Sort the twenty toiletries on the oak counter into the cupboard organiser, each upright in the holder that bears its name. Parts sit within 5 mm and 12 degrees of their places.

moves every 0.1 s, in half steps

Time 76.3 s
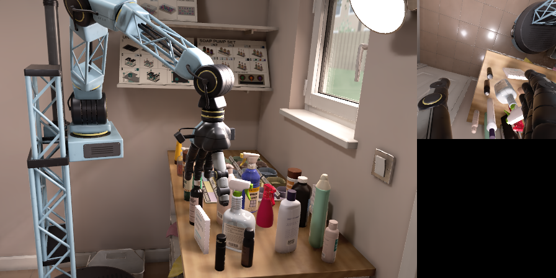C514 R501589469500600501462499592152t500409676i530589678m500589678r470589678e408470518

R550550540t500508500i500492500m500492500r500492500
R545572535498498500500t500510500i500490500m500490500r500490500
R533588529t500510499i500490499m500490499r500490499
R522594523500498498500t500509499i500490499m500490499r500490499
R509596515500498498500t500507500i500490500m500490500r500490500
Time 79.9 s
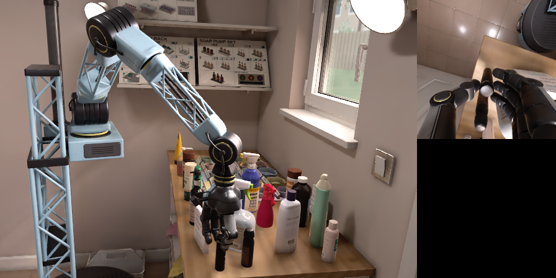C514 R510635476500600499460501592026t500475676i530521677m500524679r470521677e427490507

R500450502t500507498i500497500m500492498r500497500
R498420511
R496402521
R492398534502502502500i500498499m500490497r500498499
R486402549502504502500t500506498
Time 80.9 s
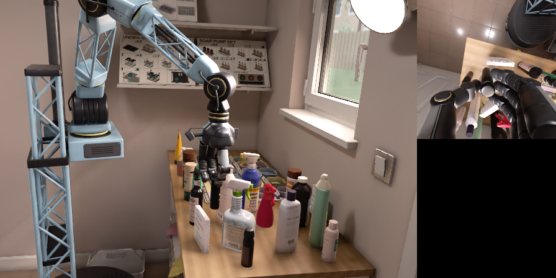C514 R504593500500600500466500594025t500477675i530517676m500525679r470517676e413461532

R485454602502506502500e476458561
R490464605504506501500
R494472609504508501500
R499478614502508502500
R503484613502508502500
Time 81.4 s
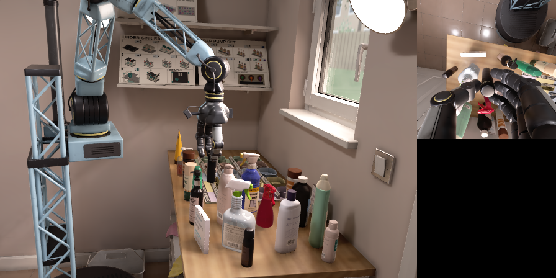C514 R502584529499600501472499596025t500477675i530517676m500525679r470517676e408450550

R507490612504506501500
R509496612504506499500
R511500612502508500500
R513502611502508500500
R515506611504506501500e518500519
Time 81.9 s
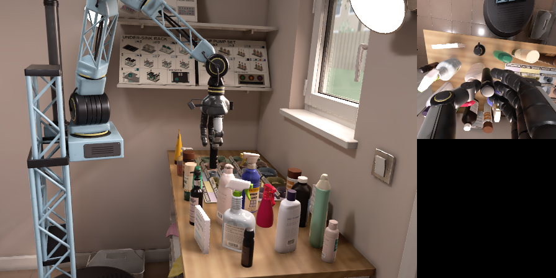C514 R504583559499600502479498598025t500477675i530517676m500525679r470517676e410447562

R517508611504506501500e523502516
R515510611e528502520
R513512611502504500500e530504519
R513516611502504500500
R513518609502504500500
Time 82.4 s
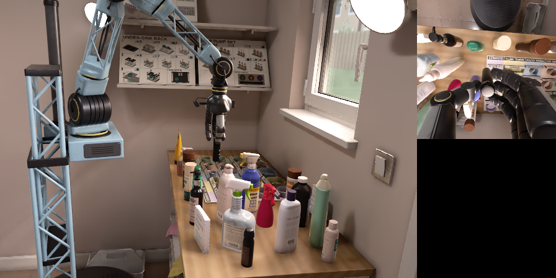C514 R508586589499600503484497599025t500477675i530517676m500525679r470517676e418448567

R511520610
R507520610t500505499m500489497
R505524609
R504528607
R500534608
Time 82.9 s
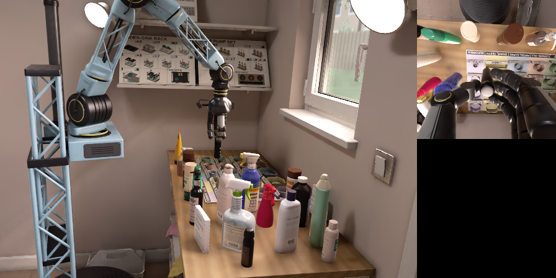C514 R510592619499600503485497599025t500476676i530517676m500524679r470517676e430451575

R498536606
R496540604
R493544603
R491550599
R490556595504500497500e556532543
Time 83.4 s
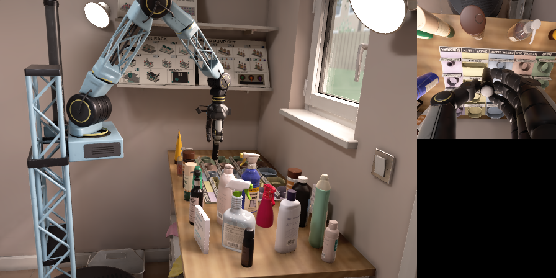C514 R509604647499600503485497599025t500476676i530517676m500524679r470517676e445458587

R491564589
R493572578
R494566558
R497552527
R499530504
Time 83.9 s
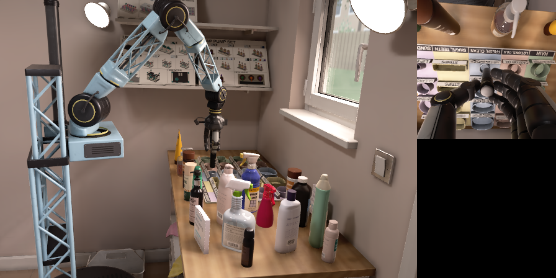C514 R507621664499600504485496599025t500476676i530517676m500524679r470517676e459467599

R500514500
hold
hold
hold
hold
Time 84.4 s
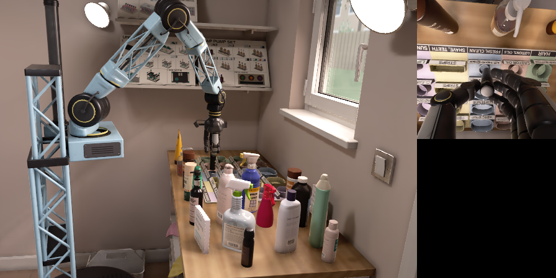C514 R507623664500600504485496599025t500476676i530517676m500524679r470517676e460468600

hold
R500500498498500500500
R501502496496500501500
R501504496494500501500
R499506496494500501500
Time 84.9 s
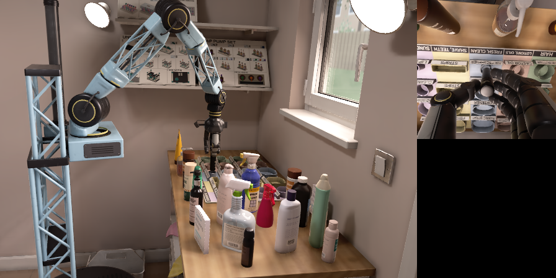C514 R507624664499600502485498599025t500476676i530517676m500524679r470517676e460469601

R500510498
R500518498
R500526498
R500530500
R498526500
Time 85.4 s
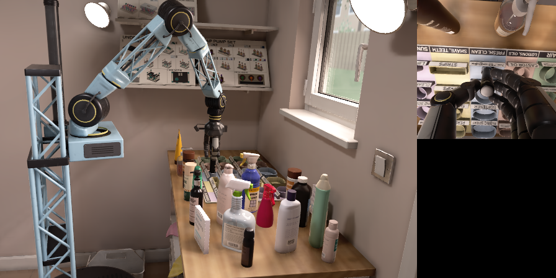C514 R507629663499600500485500599025t500476676i530517676m500524679r470517676e463471603

R500518498
R500512498
R500508500
hold
hold
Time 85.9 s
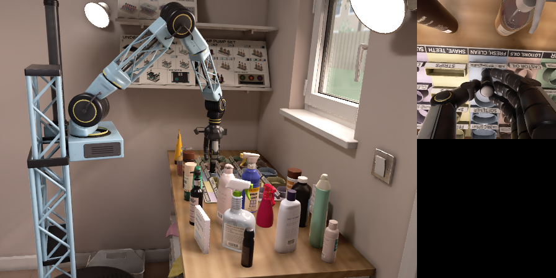C514 R507633663499600500485500599025t500476676i530517676m500524679r470517676e465473605

R500500500t500505498m500492497
Rt500502499m500497499
Rt500499500m500501500
R500498500i500501500r500501500
Rt500499500i500502500r500502500
Rt500498500m500501500
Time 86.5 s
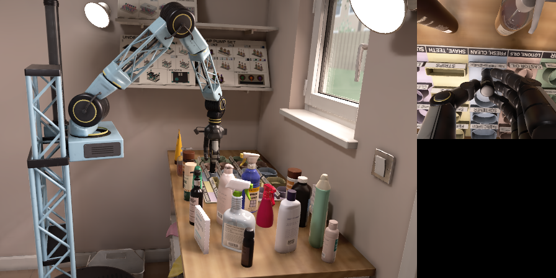C514 R507632663499600500485500599028t500475676i530517676m500526679r470517676e465473604

Rt500496500i500504500m500503500r500504500
Rt500492500i500509501m500506500r500509501
Rt500490500i500513501m500508499r500513501
R500496500t500489500i500515501m500509499r500515501
R500476498500502500500t500489500i500514501m500510499r500514501
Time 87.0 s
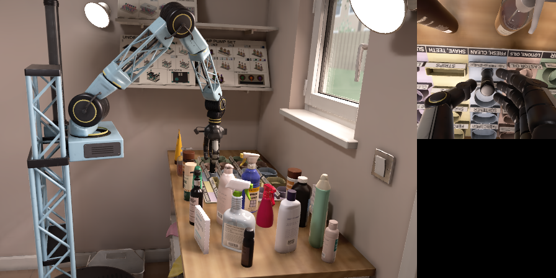C514 R507632663499600500485500599045t500465676i530530677m500534678r470530677e464473604

R499454492500504500500t500488500i500513501m500511500r500513501
R497432480500510500500t500488500i500513500m500511500r500513500
R494420465500518500500i500510500m500508500r500510500
R489420445500522500500t500494500
R481428426498526502500
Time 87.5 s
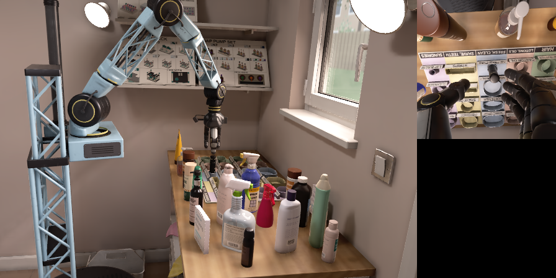C514 R506615656500600500497500600072t500452676i530547678m500547678r470547678e451461597

R475440415498530502500
R470452408500532502500e424456458
R463462403500532500500e423460463
R461470401498532500500
R457476404498532502500
